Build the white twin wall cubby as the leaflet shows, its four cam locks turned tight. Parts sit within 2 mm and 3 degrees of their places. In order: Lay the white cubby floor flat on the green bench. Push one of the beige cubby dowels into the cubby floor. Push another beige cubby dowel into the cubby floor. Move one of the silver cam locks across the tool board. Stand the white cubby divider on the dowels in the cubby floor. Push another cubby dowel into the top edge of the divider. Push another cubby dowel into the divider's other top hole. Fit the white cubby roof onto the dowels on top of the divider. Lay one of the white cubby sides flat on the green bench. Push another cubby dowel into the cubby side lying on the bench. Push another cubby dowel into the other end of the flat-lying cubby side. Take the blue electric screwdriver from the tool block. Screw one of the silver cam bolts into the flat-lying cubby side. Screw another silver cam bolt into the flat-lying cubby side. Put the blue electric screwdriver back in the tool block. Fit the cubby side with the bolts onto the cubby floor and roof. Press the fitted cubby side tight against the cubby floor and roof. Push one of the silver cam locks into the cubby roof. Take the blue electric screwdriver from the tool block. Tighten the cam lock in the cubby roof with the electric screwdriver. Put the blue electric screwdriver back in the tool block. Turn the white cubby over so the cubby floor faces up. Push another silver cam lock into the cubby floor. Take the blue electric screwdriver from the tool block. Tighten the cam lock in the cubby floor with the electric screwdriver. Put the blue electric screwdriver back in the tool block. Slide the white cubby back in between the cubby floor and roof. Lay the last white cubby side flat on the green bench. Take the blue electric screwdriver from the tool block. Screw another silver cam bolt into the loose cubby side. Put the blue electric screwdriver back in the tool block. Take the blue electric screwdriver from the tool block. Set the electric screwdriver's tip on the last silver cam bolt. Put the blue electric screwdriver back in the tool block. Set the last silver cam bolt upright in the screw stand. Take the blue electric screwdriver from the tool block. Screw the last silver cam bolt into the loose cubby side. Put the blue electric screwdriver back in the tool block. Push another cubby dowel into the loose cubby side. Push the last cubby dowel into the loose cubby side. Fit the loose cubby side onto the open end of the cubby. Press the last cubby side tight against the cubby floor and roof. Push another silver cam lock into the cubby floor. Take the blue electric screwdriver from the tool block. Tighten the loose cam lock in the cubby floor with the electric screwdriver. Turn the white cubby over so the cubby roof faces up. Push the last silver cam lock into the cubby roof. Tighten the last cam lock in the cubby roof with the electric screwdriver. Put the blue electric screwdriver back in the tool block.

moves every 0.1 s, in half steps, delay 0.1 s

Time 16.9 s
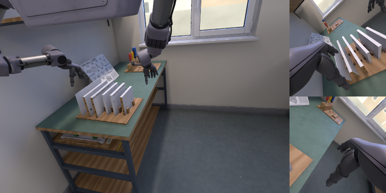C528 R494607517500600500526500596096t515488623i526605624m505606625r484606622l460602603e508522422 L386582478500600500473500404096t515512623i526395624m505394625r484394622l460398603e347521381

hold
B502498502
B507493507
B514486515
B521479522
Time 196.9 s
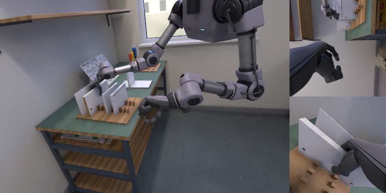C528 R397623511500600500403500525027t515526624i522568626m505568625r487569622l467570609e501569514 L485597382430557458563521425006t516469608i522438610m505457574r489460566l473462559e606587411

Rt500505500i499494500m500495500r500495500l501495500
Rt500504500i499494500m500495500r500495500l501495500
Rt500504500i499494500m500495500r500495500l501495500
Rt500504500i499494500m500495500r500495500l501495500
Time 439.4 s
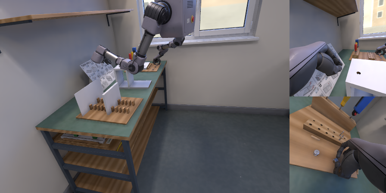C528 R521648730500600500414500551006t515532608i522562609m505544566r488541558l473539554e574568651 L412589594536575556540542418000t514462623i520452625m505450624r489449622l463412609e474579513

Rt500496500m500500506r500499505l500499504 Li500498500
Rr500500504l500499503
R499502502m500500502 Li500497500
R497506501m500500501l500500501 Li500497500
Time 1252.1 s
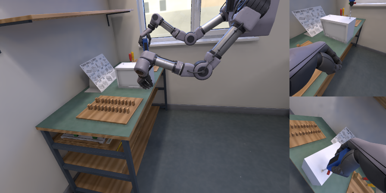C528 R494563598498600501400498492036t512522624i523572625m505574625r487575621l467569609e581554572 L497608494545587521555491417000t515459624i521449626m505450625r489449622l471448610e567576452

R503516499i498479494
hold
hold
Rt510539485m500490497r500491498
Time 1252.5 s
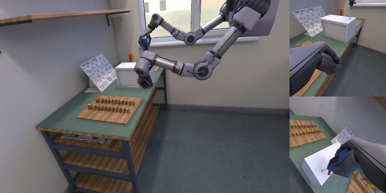C528 R494563598498600501400498491036t511522624i523572625m505574625r487576621l467569609e581554572 L497608494545587521555491417000t515459624i521449626m505450625r489449622l471448610e567576452

hold
hold
hold
hold
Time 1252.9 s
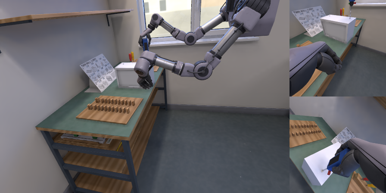C528 R494563598498600501400498491036t512522624i523572625m505574625r487575621l467569609e581554572 L497608494545587521555491417000t515459624i521449626m505450625r489449622l471448610e567576452

hold
Rt510539485r500492498
hold
hold
hold
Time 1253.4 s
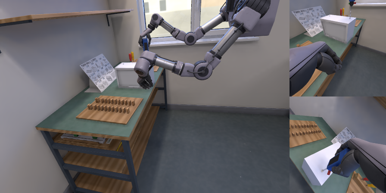C528 R494563598498600501400498491036t514522624i523572625m505574624r487575621l467569609e581554572 L497608494545587521555491417000t515459624i521449626m505450625r489449622l471448610e567576452

hold
hold
R502508501
R499500502
R499488502
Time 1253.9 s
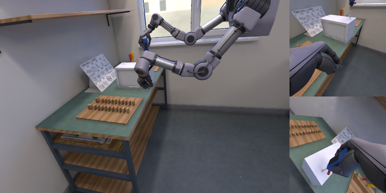C528 R494563598499600501400499491036t515522624i523572625m505574624r487574621l467569609e581554573 L498608494545587521555491417000t515459624i521449626m505450625r489449622l471448610e567576452

R497478501
R497468501i498477493
R498466499
R500476500
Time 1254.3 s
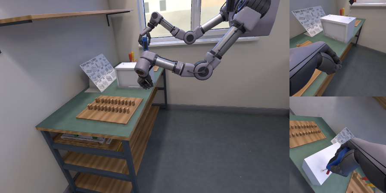C528 R494558599499600501400499492036t518522624i523573626m505573624r487572621l467569609e579551573 L498608494545587521555491417000t515459624i521449626m505450625r489449622l471448610e567576452

R500486500
hold
Rt503539485i498476493r500495499
hold
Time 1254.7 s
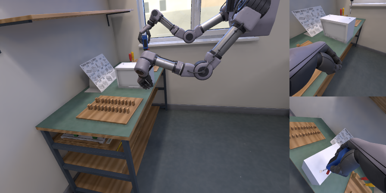C528 R494556599499600501400499492036t518522624i523573626m505573624r487572621l467569609e579550573 L498608494545587521555491417000t515459624i521449626m505450625r489449622l471448610e567576452

hold
Rt502539485
hold
R500496500
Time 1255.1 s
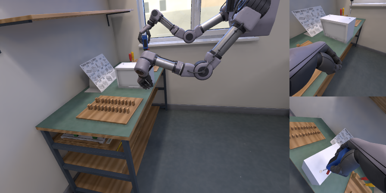C528 R494556599499600501400499492036t517522624i523573626m505573624r487572621l467569609e579550573 L498608494545587521555491417000t515459624i521449626m505450625r489449622l471448610e567576452

hold
hold
hold
R499460502 L492508484486496503500t501499500i500501500m500499500r500498500l500498500
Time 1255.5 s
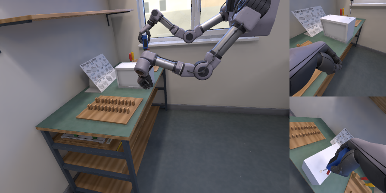C528 R494556599499600501400499492036t517522624i523573626m505573624r487573621l467569609e579550573 L498608494545587521555491417000t515459624i521449626m505450625r489449622l471448610e567576452

R499420502 L483516467472490506500t500508501i501492501m500491501r499491501l498489501
R497400501t502539485 L477516462466488508500t500518501i502483501m500480501r498479501l496480500
R500410500 L479514461466488508500t500520501i502479501m500477501r498483500l496483500
R500446500 L483510458466488508500t500515500i502484499m500484499r499490499l498491499
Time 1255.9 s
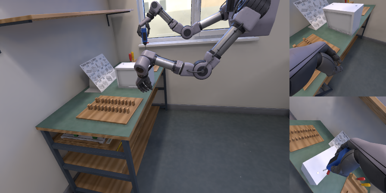C528 R494538599499600501400499492036t516522624i523573626m505573624r487573621l467569609e574539575 L494611485540591505562476426024t515473625i522434627m505433626r487432622l467431610e566575455

R500480500 L483506456466488508500m500493499r499493499l499494499
R500498500 L483502456465488507500
L485498457466488508500
L486494460466488508500r500499500
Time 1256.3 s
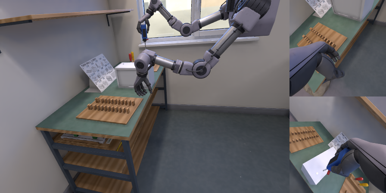C528 R494536599499600501400499492036t516523624i523573626m505574624r487573621l467569609e573538575 L490612475536592485571463440039t515480625i523426625m505426625r487426622l466426609e566575459

L489490459466488508500
L489484459466488508500
L491482459466488508500
L493478460466488510500
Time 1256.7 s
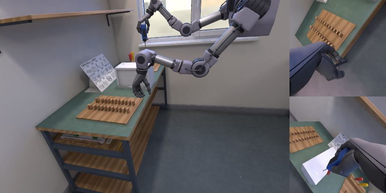C528 R494536599499600501400499492036t516523624i523573626m505574624r487573621l467569609e573538575 L488609465533588467578454457039t515480625i523426625m505426625r487426622l466425609e566575462

L496472462466488510500
L497468464466488508500
L497466464466486508500
L499464467466486508500
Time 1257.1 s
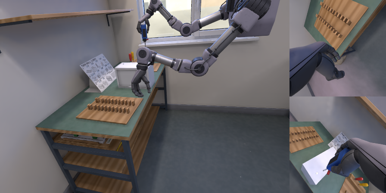C528 R494536599499600501400499492036t516523624i523573626m505574624r487573621l467569609e573538575 L487602456532580449584451477039t515480625i523426625m505426625r487426622l466425609e566574466

L501460470466488508500
L504456474468488509500
L505452476468488509500
L507450479466488510500
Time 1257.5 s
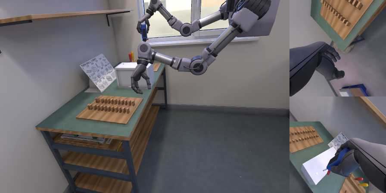C528 R494536599499600501400499492036t516523624i523573626m505574624r487573621l467569609e573538575 L488592449533568434588453497039t515480625i523426625m505426625r487426622l466425609e566574469

L508448482466488510500
L511448485468488509500
L512444488468486510500
L515442491468486510500
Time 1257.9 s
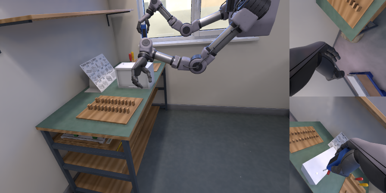C528 R494536599499600501400499492036t516523624i523573626m505574624r487573621l467569609e573538575 L491580445536553423591462516039t515480625i523426625m505426625r487426622l466425609e566573473

L516440493468486510500
L518440499468488510500
L518438503468488510500
L519438506468486510500
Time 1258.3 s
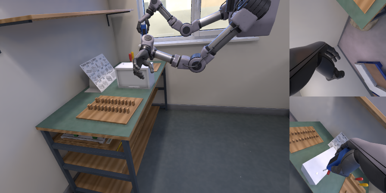C528 R494536599499600501400499492036t516523624i523573626m505574624r487573621l467569609e573538575 L495566445540536416591475532039t515480625i523426625m505426625r487426622l466425609e567572476

Rt502538485 L519442506470488509500
L513462505480492507500
hold
hold
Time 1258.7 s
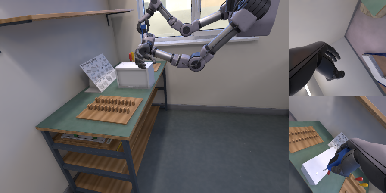C528 R494536599499600501400499492036t514523624i523573626m505574625r487574621l467569609e573538575 L497557446543526414590485541039t515480625i523426625m505426625r487426622l466425609e567572478

hold
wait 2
L498498499
hold
hold
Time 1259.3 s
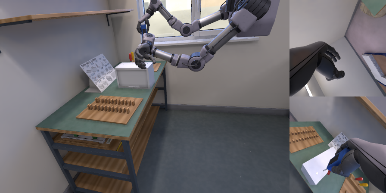C528 R494536599499600501400499492036t514523624i523573626m505574625r487574621l467569609e573538575 L497557445543526414590485541039t515480625i523426625m505426625r487426622l466425609e566571478

hold
Rt505538485m500489497 B502499497
B506497490
B513495479
B520492467
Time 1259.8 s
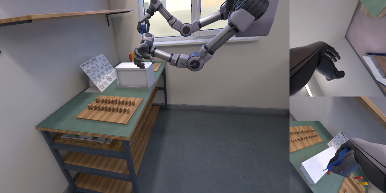C528 R495536605499600501400499495036t515523624i523573626m505574625r487574621l467569609e573538579 L494557451541526412591485538039t515480625i523426625m505426625r487426622l466425609e563571482

B527489456
B532486447
B537483438
B540481433
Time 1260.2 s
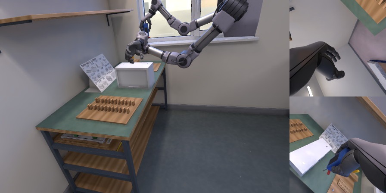C528 R501536637499600501401499510036t515523624i523573626m505574625r487574621l467569609e575538599 L476557485527526407596485524039t515480625i523426625m505426625r487426622l466425609e550571505

B543480427
B545479423
B546478422
B547477421
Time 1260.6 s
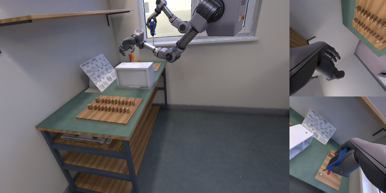C528 R519536681499600501405499533036t515523624i523573626m505574625r487574621l467569609e583538628 L461557540505526404599485501039t515480625i523426625m505426625r487426622l466425609e538571542

B545479424
L501502498 B544480425
B540481431
B536483439
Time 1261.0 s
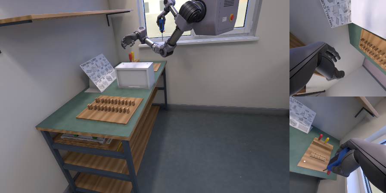C528 R547535720499600501415499553036t515523624i523573626m505574625r487574621l467569609e597538654 L458557595484526405597485479039t515480625i523426625m505426625r487426622l466425609e534571579

B533485446
B527488455
B521491465
B513495477
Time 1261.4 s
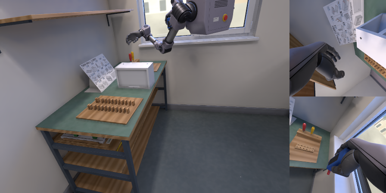C528 R568535741500600501423499564036t515523624i523573626m505574625r487574621l467569609e609538668 L464557629471526408593485466039t515480625i523426625m505426625r487426622l466425609e536571603

B507498488
hold
hold
Rt506538485r500494499
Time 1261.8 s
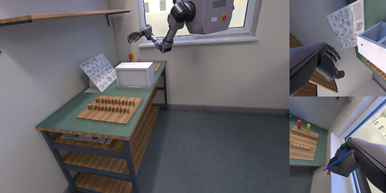C528 R571536743500600501424499566036t515523624i523573626m505574625r487574621l467569609e610538670 L464557633469526409592485464039t515480625i523426625m505426625r487426622l466425609e536571607

hold
hold
R500500500 L500502500
R500508500e500510500 L500510500e500510500
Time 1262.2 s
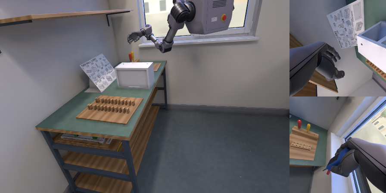C528 R571536743500600501424499566036t516523624i523573626m505574625r487573621l467569609e610538670 L464557633469526409592485464039t515480625i523426625m505426625r487426622l466425609e536571606

R500524500e500524500 L500526500e500526500
R500540500e500538500 L500540500e500538500
R500550500e501546498 L500552500e501544498
R500546500e501544498 L500550500e501544498
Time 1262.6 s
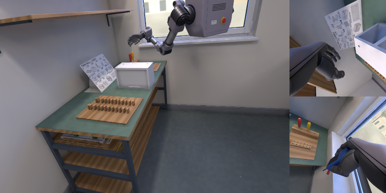C528 R571544743500600501424499566036t516523624i523573626m505574625r487573621l467569609e611546669 L464565633469526409592485464039t515480625i523426625m505426625r487426622l466425609e536579606

R500540500e500542500 L500544500e500542500
R499536502e499540502 L499538502e500540500
R499536502t503538485e499538502 L499538502e499540502
R500532500e499536502 L500534500e499540502
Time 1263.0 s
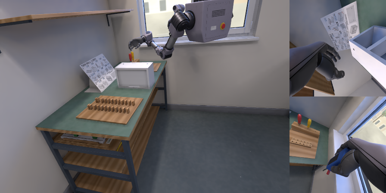C528 R571553743500600501424499566036t516523624i523573626m505574625r487573621l467569609e611555669 L464575634469526409592485464039t515480625i523426625m505426625r487426622l466425609e536588606

R500518500e498524504 L500520500e498530504
hold
hold
hold
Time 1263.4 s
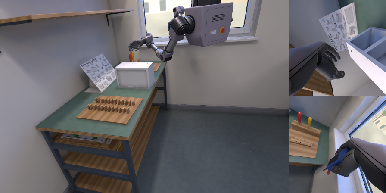C528 R571555743500600501425499566036t515523624i523573626m505574625r487574621l467569609e610558670 L464577634469526409592485464039t515480625i523426625m505426625r487426622l466425609e536591607

hold
hold
L495540507
L490578513499500502500
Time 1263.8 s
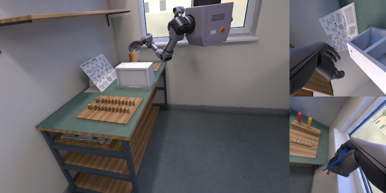C528 R571555743500600501425499566036t515523624i523573626m505574625r487574621l467569609e610558670 L464580634469526409592485464039t515480625i523426625m505426625r487426622l466425609e536592606

L489598511
L491594507
R500498500 L494592504
L496596500
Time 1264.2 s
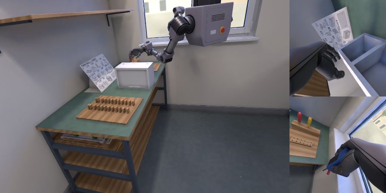C528 R571555743500600501425499566036t515523624i523573626m505574625r487574621l467569609e610558670 L462600636469525408592486464039t515480625i523426625m505426625r487426622l466425609e537594603

L498594495
L499590491
L503582488501500498500
L503574486
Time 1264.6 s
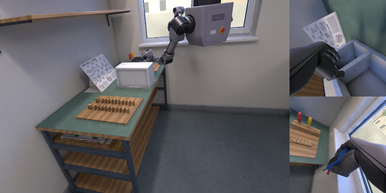C528 R571556743500600501425499566036t515523624i523573626m505574625r487574621l467569609e610558670 L462620634469525408592485465039t515480625i523426625m505426625r487426622l466425609e537597600

L504552491
L502528496
L500510500
hold
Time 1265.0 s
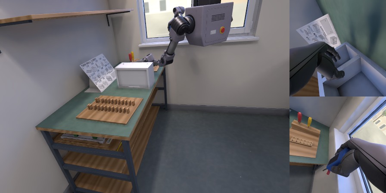C528 R571556743500600501425499566036t515523624i523573626m505574625r487574621l467569609e610558670 L462628632469525408592485464039t515480625i523426625m505426625r487426622l466425609e537597599

L500500500
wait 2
L491506479500498500500
L484512455
L481516442
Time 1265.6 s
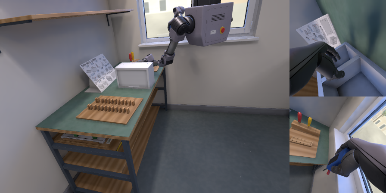C528 R572555743500600501425499566036t515523624i523573626m505574625r487574621l467569609e610558670 L461628629470526408593485465039t515480625i523426625m505426625r487426622l466425609e537600595

L482516445501500498500
L481514447
L483514452
L489510469
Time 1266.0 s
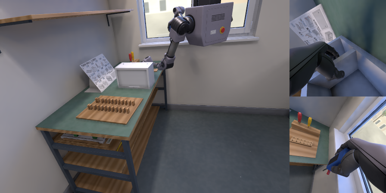C528 R571556743500600501425499566036t515523624i523573626m505574625r487574621l467569609e610558670 L457632617470526408592484465039t515480625i523426625m505426625r487426622l466425609e536605585

hold
hold
hold
Lt500497500i500502500m500502500r500502500l500502500
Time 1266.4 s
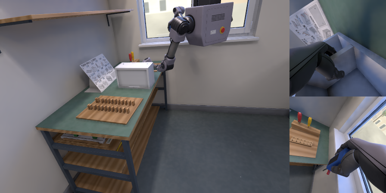C528 R571556743500600501425499566036t515523624i523573626m505574625r487574621l467569609e610558670 L457633615470526408592484465039t515480625i523426625m505426625r487426622l466425609e536605584

Lt500494500i500505500m500505500r500505500l501505500
Ll501505500
Lt500495500i500505500m500505500r500505500l501505500
Lt500495500i500505500m500505500r500505500l501505500
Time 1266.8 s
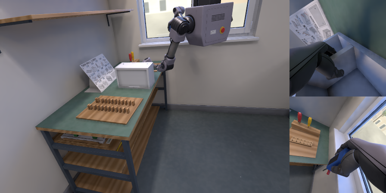C528 R571556743500600501425499566036t515523624i523573626m505574625r487574621l467569609e610558670 L457633615470526408592484465029t515475625i522430625m505430625r487430622l467430609e536605584

Lt500495500i500505500m500505500r500505500l501505500
Lt500495500i500505500m500505500r500505500l501505500
Lt500495500i500505500m500505500r500505500l501504500
Lt500495500i500501500m500505500r500505500l501504500
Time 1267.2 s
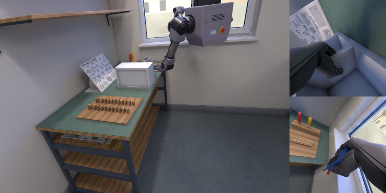C528 R571556743500600501425499566036t515523624i523573626m505574625r487574621l467569609e610558670 L457633615470526408592484465018t515470625i522435626m505436625r488436622l468436609e536605584

Lt500495500m500505500r500505500l501504500
L501500498t500495500m500501500r500505500l501504500
Lt501493498i500506499m500502499r500504500l501504500
Lt502479492i499514496m500507497
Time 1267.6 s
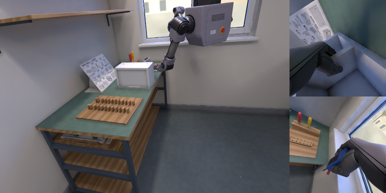C528 R571556743500600501425499566036t515523624i523573626m505574625r487574621l467569609e610558670 L457633615470526408592484465013t515466625i522435626m505439626r488441622l469441609e536605584

Lt504466483i498521492m500511495r500505498
Lt505463479i498522490m500512494r501507497
Li498523490m500513494l500501500
Lt505464480i498523491
Lr500506498
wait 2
L502480510512498496500
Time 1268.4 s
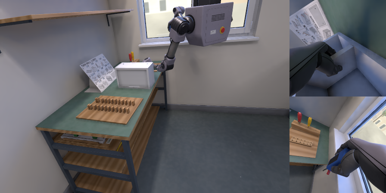C528 R571556743500600501425499566036t515523624i523573626m505574625r487574621l467569609e610558670 L456633615470526408592484465009t515463624i522437626m505440625r488442622l470444609e536605584

Rt502538485r500495500 L505462519525498491500
L504448528532500491500
L500444532531500493500
Rt505538485r501492498 L500442532532498491500
